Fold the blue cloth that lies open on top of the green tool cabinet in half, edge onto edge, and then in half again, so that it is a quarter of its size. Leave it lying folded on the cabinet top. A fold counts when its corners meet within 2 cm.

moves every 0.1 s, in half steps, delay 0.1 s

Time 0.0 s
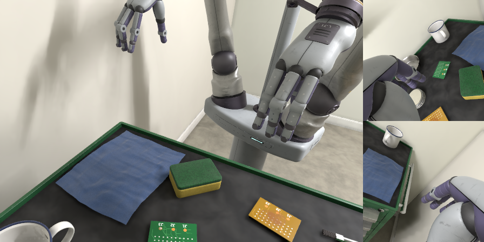C533 R480548419500600500433500426106t516488636i528615637m506616638r482616634 L546552342500600500568500574106t517512636i528385637m506384638r482384634

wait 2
Lr501510502
Lr504541499
Lr506569479
Lr505569459
Lr503542463
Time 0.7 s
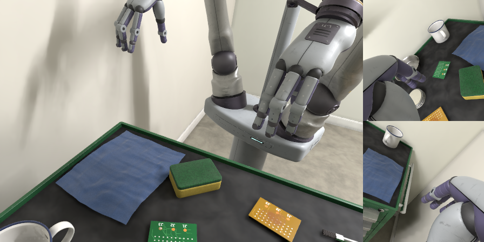C533 R480548419500600500433500426106t516488636i528615637m505616638r482616634 L546552342500600500568500574106t517512636i528385637m506384638r486424633

hold
Lr500505490
Lr500504491
hold
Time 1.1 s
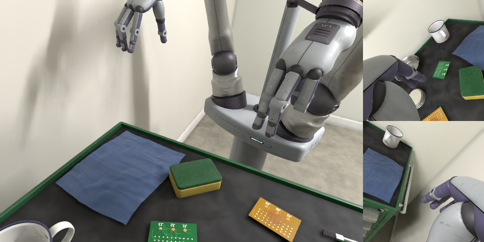C533 R480548419500600500433500426106t516488636i528615637m506616638r482616634 L546552342500600500568500574106t517512636i528385637m506384638r489467595

Rr501490502
Rr504459498 Lr500500499
Rr506431479
Rr505431459
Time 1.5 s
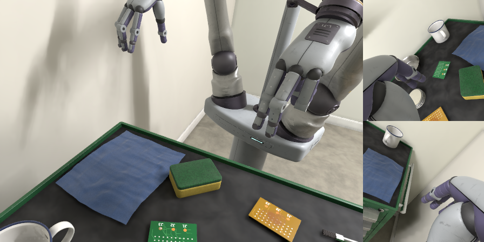C533 R480548419500600500433500426106t516488636i528615637m506616638r484602636 L546552342500600500568500574106t517512636i528385637m506384638r489470588

Rr503458464
Rr501482473
Rr500495488
Rr500497492
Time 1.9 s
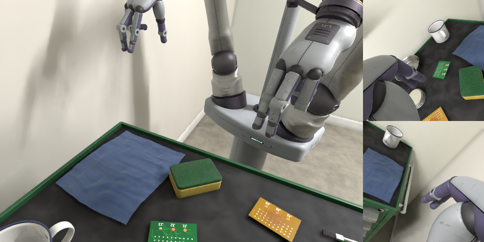C533 R480548419500600500433500426106t516488636i528615637m505616638r489533596 L546552342500600500568500574106t517512636i528385637m505384638r489469588

R498504492500498500500t500506501i499494501m500494500 L492504502t500494501i499506501m500506500
R494512481500496500500t500511501i499489501m500488500 L481510506501500502500t500489501i499511501m500512500
R489524463500492500500t500512501i499488500m500488500 L461522512502500503500t500489501i499512500m500512500
R484536442497486499500t500512500i499490500m500488500 L440532520502500503500t500488500i499510500m500512500
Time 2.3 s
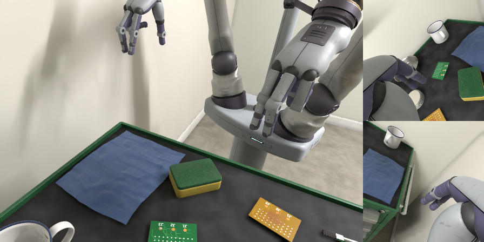C533 R479550417500600500434500425100t517493637i528609638m506610638r489531588 L544553342500600500568500574100t517507637i528391638m506390638r489469588

R479546429497482499500t500511500i499490500m500488500 L426540523503500505500t500489500i499510500m500512500
R476548424496482500500t500512500i499489500m500488500 L421542526503502505500t500488500i499511500m500512500
R478548423496482500500t500512500i499490500m500488500 L421542526503502505500t500488500i499510500m500512500
R478550423496482500500t500511500i499490500m500488500 L419542527504500507500t500489500i499510500m500512500
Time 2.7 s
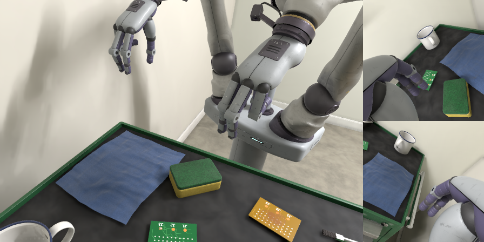C533 R475559402500600498444499417071t517508637i526595638m506595638r489531588 L529561347497600502568500574071t517492637i527405638m505406638r489469588

R478548423496482500500t500510500i499489500m500488500 L421542526504500507500t500490500i499511500m500512500
R477546426497482499500t500509500i499489500m500495500 L421540526503502505500t500491500i499511500m500505500
R480542431497484499500t500503500i499494500m500495500 L429538524503502505500t500497500i499506500m500505500
R483536441497486499500t500503500i500497500 L440532520503500505500t500497500i500504500
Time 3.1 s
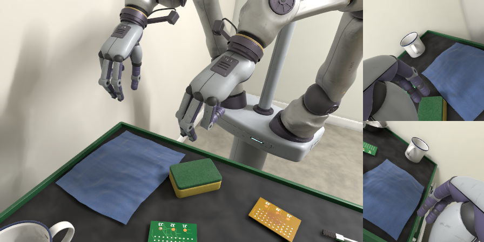C533 R470570385501600497456498410044t517521637i525582638m505581638r489531588 L511571353493600505568501573045t517480637i525418638m506419638r489469588

R487528457497490499500i500497499 L455524514503500505500t500501500m500501500
R493518474498494501500t500509498i500494498m500495498r500499497 L473514508t500494499i500504499m500503499r500501498
R495506487t500502500i500499500m500499500r500500499 L487506505499500503500t500497500i500500499m500501500r500501500
R497502495i500502500r500500501 L494502501t500498500r500500501
